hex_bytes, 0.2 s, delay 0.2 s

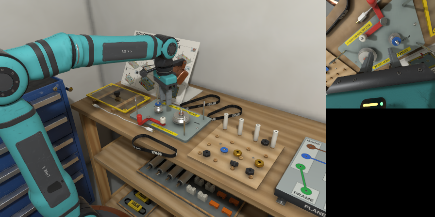R -12 515 932, 0 100 0, -48 0 88, 41. Camera 612, -2 51 86, 100 5 0

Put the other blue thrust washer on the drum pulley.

74B5618048097EA854A0C
